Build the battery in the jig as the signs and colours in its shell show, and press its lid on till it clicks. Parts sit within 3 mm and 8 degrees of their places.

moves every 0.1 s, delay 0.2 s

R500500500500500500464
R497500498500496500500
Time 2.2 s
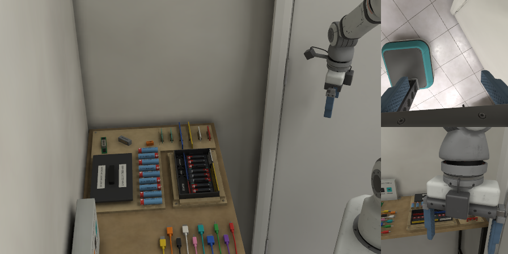C535 R609726602500600500537500593110e620612528

R492500495500491500500
R483500490500485500500
R474500485500481500500
R464499479500478500500
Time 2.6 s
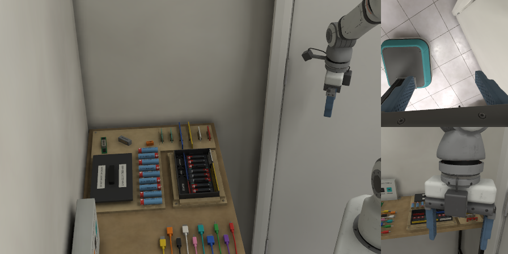C535 R606726600500600500525500597083e619611527

R455500473500478500500
R449500470500478501500
R448500469500478501500
R448500469499478500500
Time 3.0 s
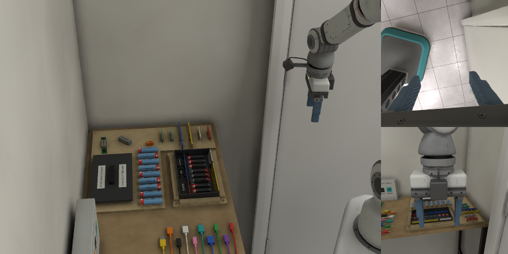C535 R588726590500600500494500600074e615610521

R448500469499478500500
R448500469500478501500
R448500469500478501500
R448499469499478501500
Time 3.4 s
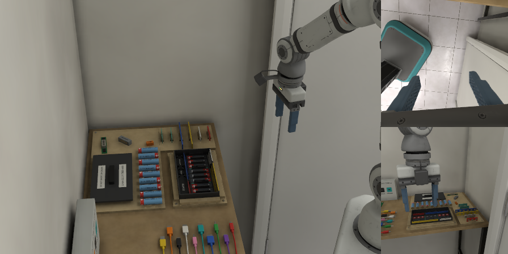C535 R567726577501600501462500593074e609609516

R448500470499478500500
R451500472500479501500
R457500475500480501500
R466499480499483501500
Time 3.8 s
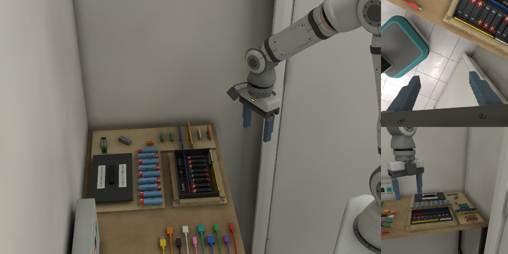C535 R546726564501600501435500576074e601610515

R475500486499488500500
R485500492500493500500
R494500496500497501500
hold
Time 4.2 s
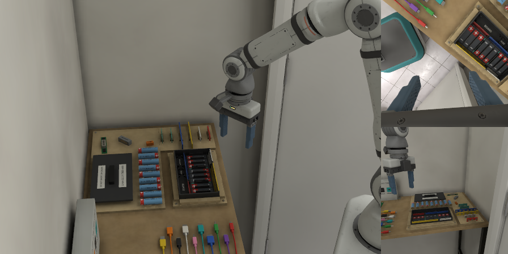C535 R535726557501600500422500563074e596612514

hold
hold
B500500495
B500500482
B500500462
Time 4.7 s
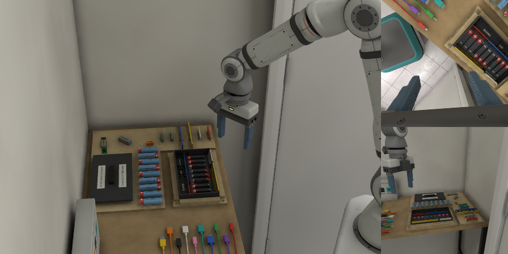C535 R535726557500600500422500562074e596612514

R501500501 B500500442
R501500502 B500499425
B500499413
B500498408
